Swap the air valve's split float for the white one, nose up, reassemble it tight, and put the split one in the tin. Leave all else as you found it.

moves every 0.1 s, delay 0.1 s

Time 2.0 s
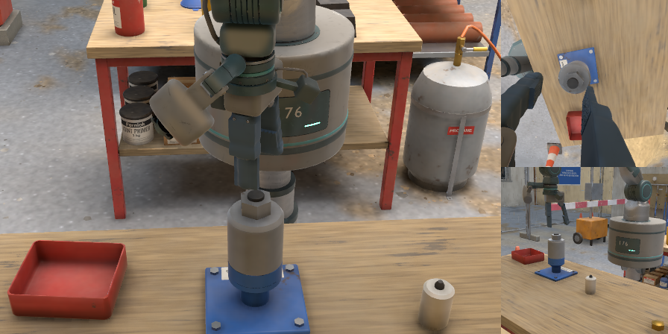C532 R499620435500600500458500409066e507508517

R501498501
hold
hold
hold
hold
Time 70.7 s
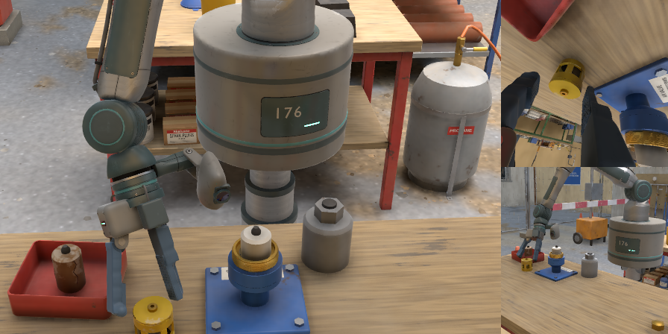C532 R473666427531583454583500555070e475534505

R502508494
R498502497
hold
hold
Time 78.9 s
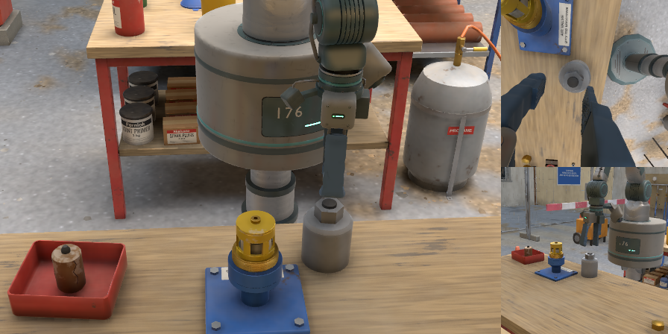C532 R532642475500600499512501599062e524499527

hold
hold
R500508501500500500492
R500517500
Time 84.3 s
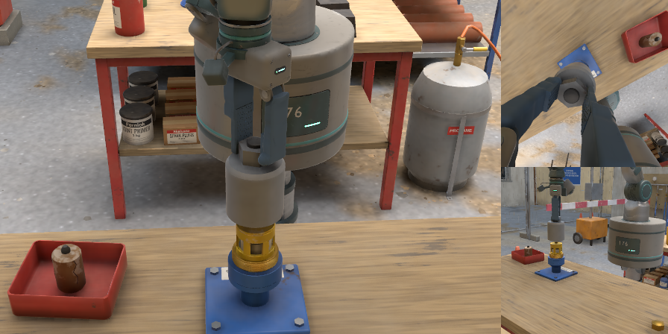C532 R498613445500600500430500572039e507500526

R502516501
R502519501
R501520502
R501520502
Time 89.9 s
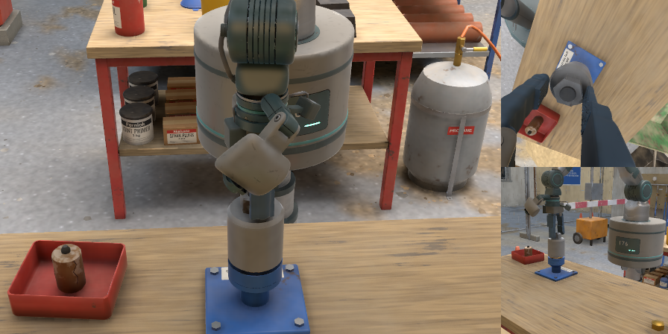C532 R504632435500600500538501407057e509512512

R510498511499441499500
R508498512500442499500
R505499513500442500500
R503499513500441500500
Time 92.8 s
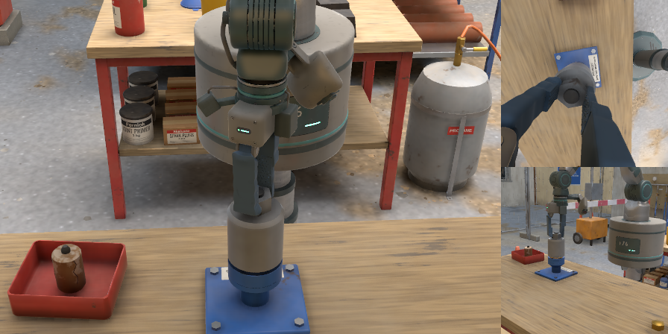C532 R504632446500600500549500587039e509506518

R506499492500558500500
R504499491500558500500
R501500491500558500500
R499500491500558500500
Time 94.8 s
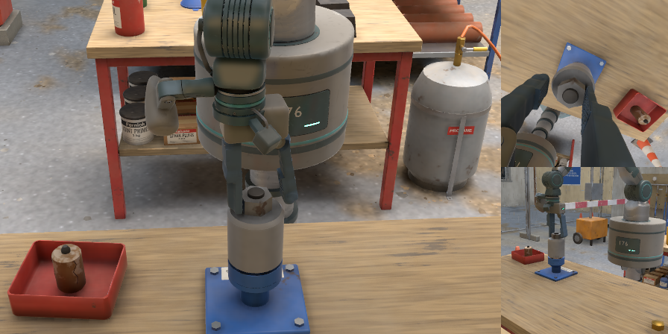C532 R496633440500600500402500481057e505510515

R500498496500476500500
R500497491500454500500
R504498490500443500500
R508499492499441500500
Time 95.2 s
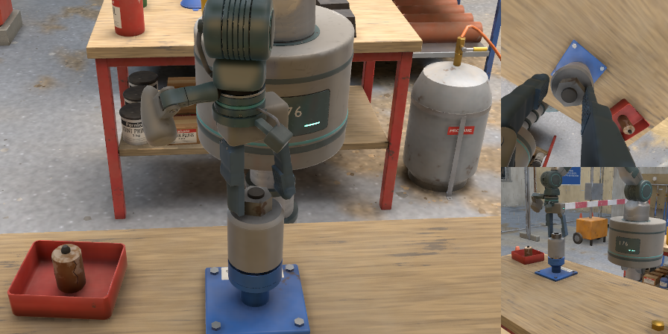C532 R496632438500600500414500449057e505511514

R511498494499441499500
R513498497499441500500
R514499500499441500500
R514499502500441500500
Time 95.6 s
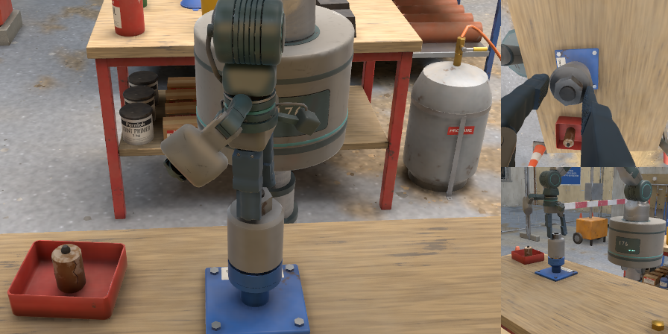C532 R500632435500600500484500401057e507513512

R512498505500442500500
R512498508500442499500
R510498510499441499500
R508498511499441499500
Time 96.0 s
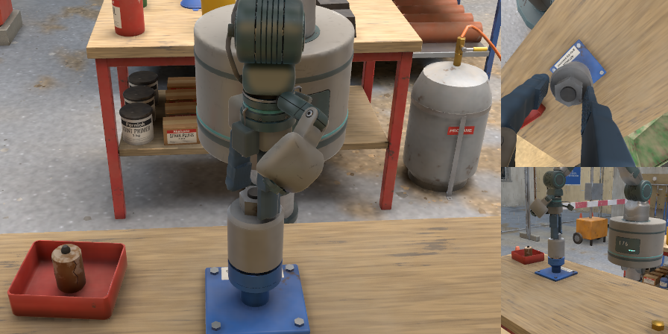C532 R506632437500600500565500424057e510512513

R505499514500442500500
R503499514500442500500
R500498514500441500500
R497498514500441500500
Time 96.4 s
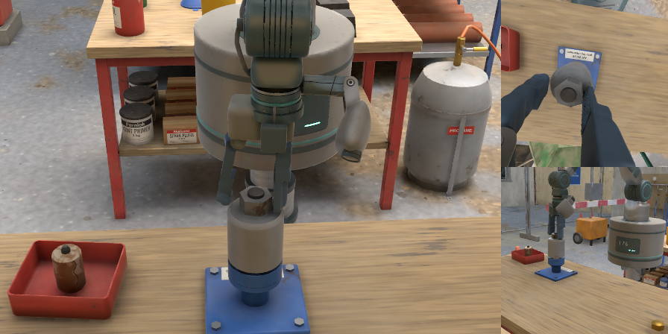C532 R508632441500600500600500501057e511509516

R494499513500441500500
R492499511500442500500
R491498509500442500500
R489498506500441500500
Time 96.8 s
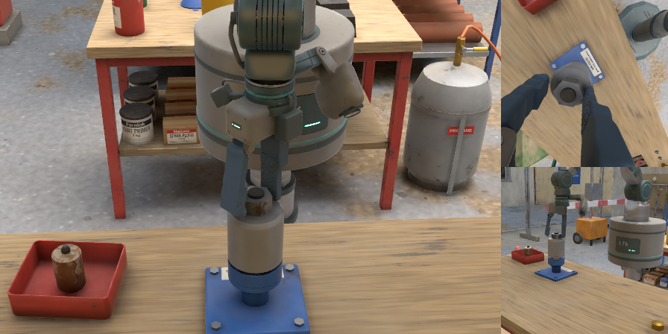C532 R505632446500600499563500578057e510506518

R488499504500441500500
R488499502500441501500
R488499498500441501500
R490499496500445501497
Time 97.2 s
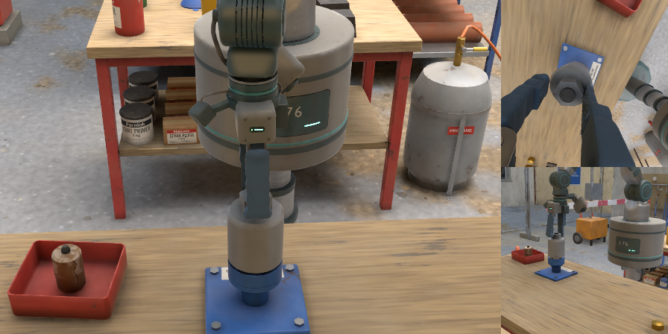C532 R500632448501600500481501598057e507506519

R496499496500466500500
R502499496500488500460
R503499498500498501460
R501499500500500501460
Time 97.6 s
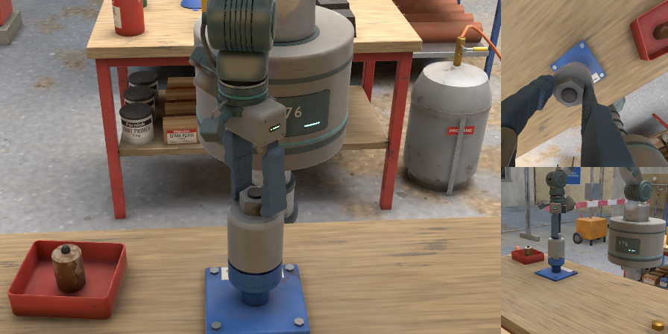C532 R498632445501600500434500575042e506507518

R500499501499501500490
R500499501499501500490
R500499501500501500490
hold
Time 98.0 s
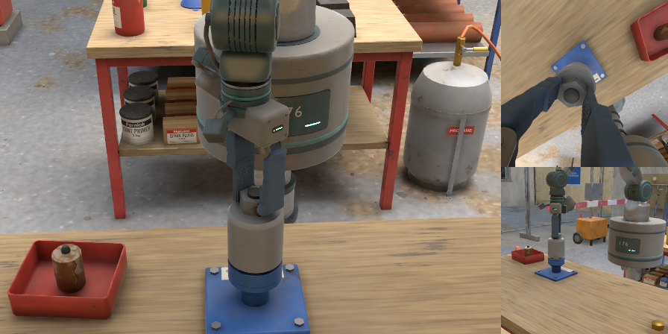C532 R498632445500600500434500575039e506507517

hold
R500499501500500500500
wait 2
R504499503500524500500
R508500505500549500500
R510500504500559500500
R510500502500558500500
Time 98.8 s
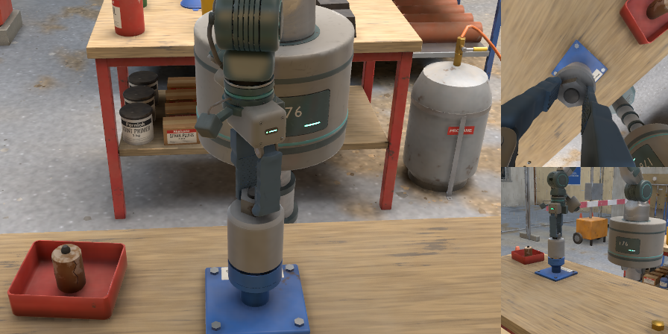C532 R500632446500600500464500593039e507507518

R510500500500558500500
R510500498500559500500
R508500495500559500500
R507500494500559500500
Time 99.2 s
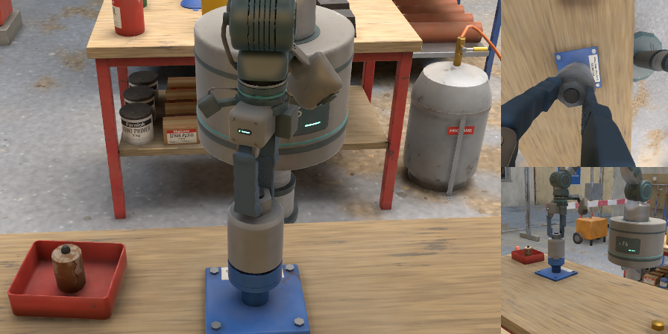C532 R504633446500600500548500588039e509507518

R505500492500559500500
R503500492500558500500
R501500491500558500500
R499500491500559500500
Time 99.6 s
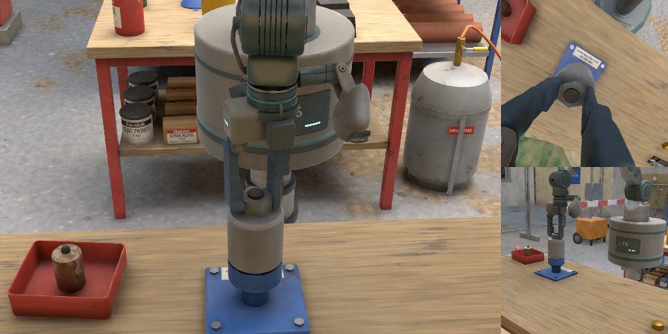C532 R506633442500600500598500520039e510508516

R497500491500559500500
R495500492500558500500
R493500494500558500500
R491500495500559500500
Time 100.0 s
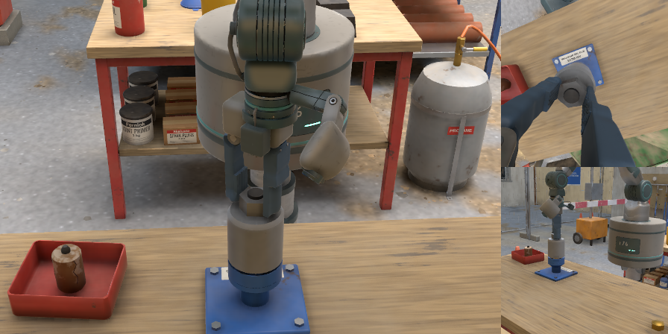C532 R505633438500600500578500437039e510511513

R490500497500559500500
R490500499500558500500
R490500502500558501500
R490500504500559501500
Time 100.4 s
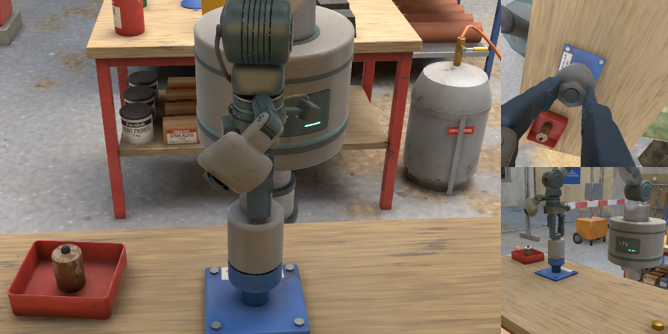C532 R502633436501600500502500400039e508512513

R491500506501559500500
R492500508501558500500
R494500509501558500500
R496500510501554500518
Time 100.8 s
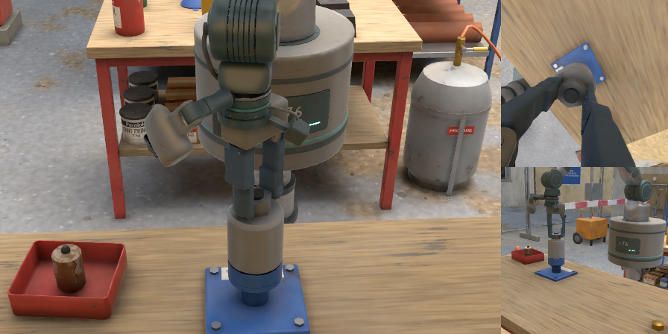C532 R498633438500600499425500434039e506511514

R498499507501534500500
R500499504501513500500
hold
R501498501500495500500
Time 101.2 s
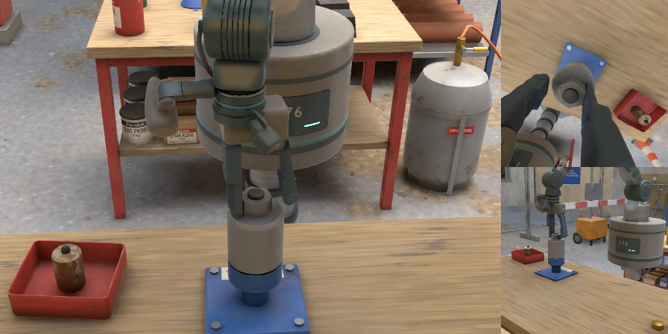C532 R496633440500600500402500481057e505510515

R500498496500475500500
R500498491500454500500
R504499490500443500500
R508498491499441500500
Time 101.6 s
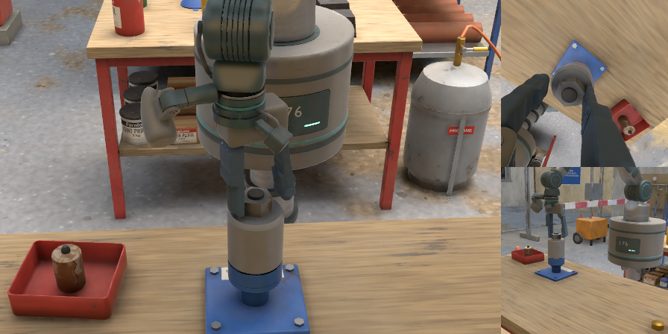C532 R496633438500600500414500449057e505511513

R511498494499441500500
R513498497499441500500
R514499500500441499500
R514498502500442499500
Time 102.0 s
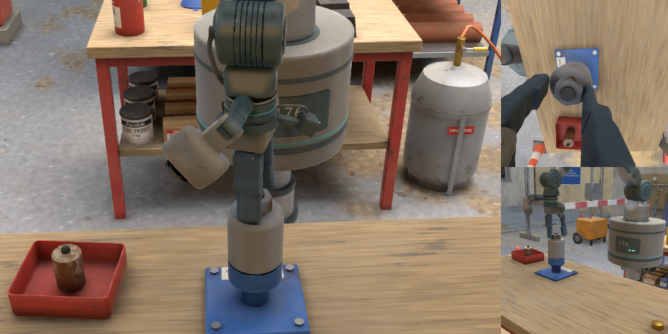C532 R500633435500600500484500401057e507513512

R512499505499442500500
R512498508499441500500
R510498511500441500500
R508498512500442499500
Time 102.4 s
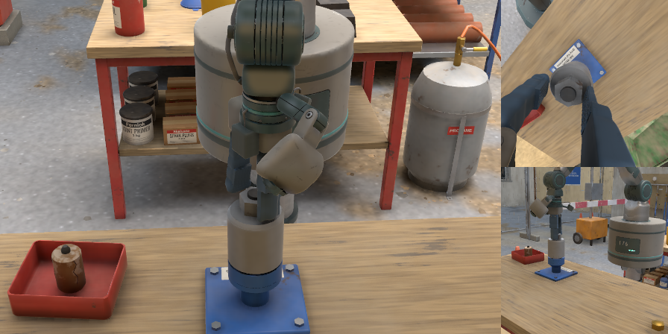C532 R506633437500600500566500425057e510512513

R505499513500442499500
R503499514500441500500
R500498514500441500500
R498498514500442499500
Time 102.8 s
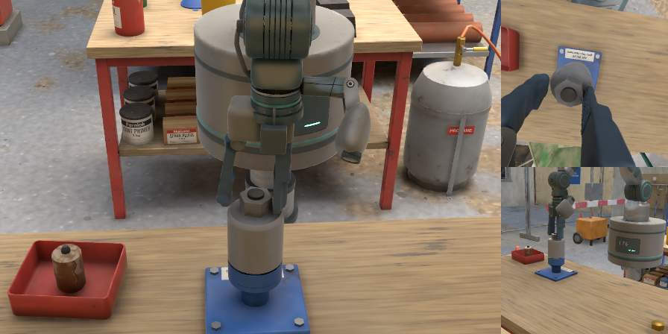C532 R508633442500600500600500502057e511509515

R494499512500442499500
R492499511500441500500
R490498509500441500500
R489498507500441500500
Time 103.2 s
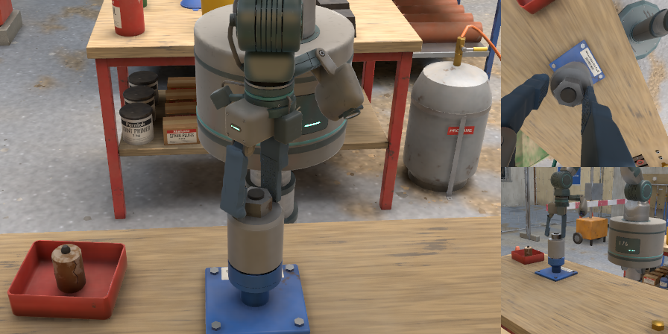C532 R505633446500600500563500578057e510506518

R488499504500441500500
R488499501500441501500
R488499498500442501500
R490499497500446500497
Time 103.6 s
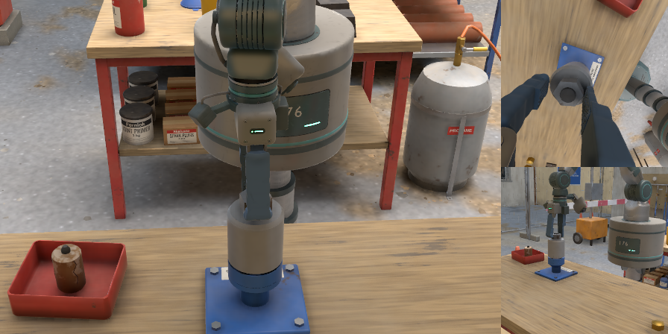C532 R500633448500600500481500598057e507506519

R496499496500466500500
R501499496499487500460
R504499498499498501460
R502498500500500501460
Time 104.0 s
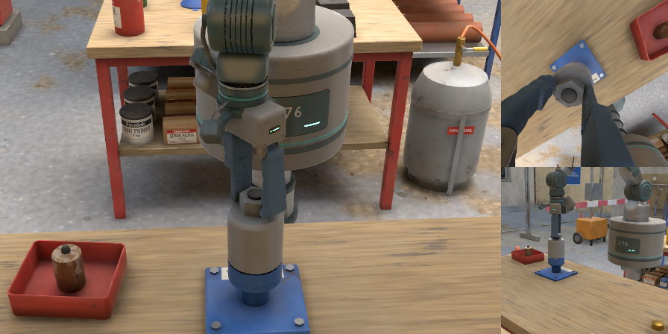C532 R498633445501600500434500575042e506507517

R500498501500501500490
R500498501500501500490
R500498501500500500490
hold
hold
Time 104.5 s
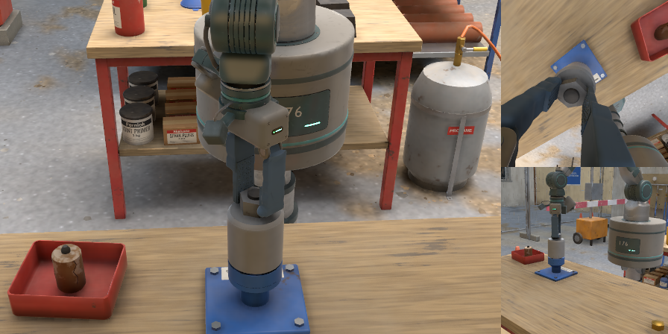C532 R498633445500600500434500575039e506508517

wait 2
R504499503500525500500
R508499505500549500500
R510499504500559500500
R510499502500558500500
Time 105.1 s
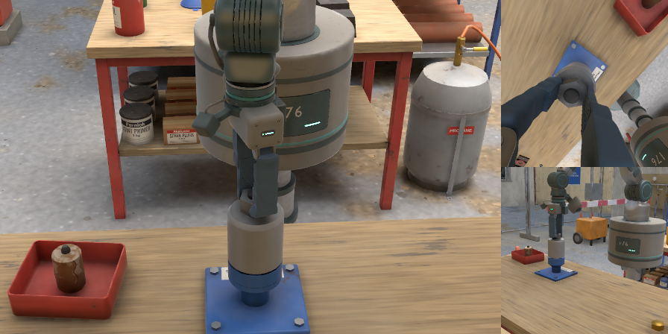C532 R500633446500600500475500597039e507507517

R510499500500558500500
R510499498500558500500
R508499496500558500500
R507499494500558500500
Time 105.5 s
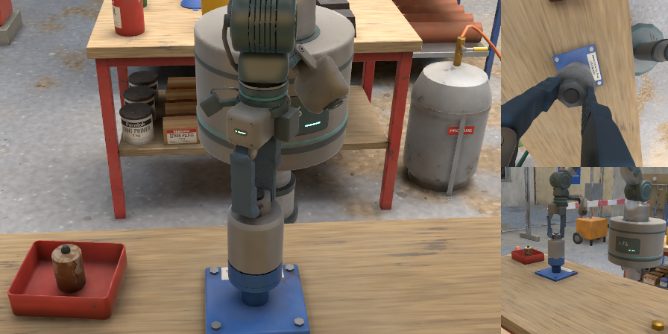C532 R504633446500600500557500582039e509507518

R505500492501559500500
R503500492501559500500
R501500491500558500500
R499500491500558500500
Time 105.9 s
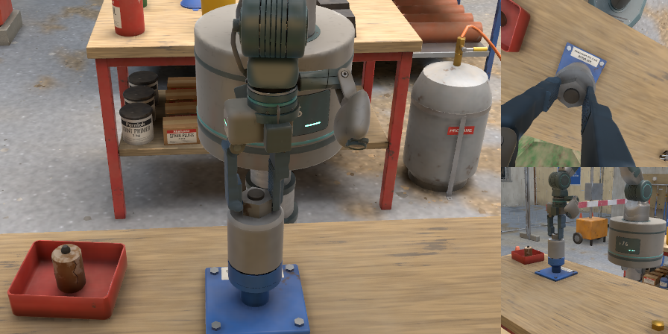C532 R506633442500600500600500508039e510509515

R497500491500558500500
R495500492500558500500
R493500494500559500500
R491500495500559500500
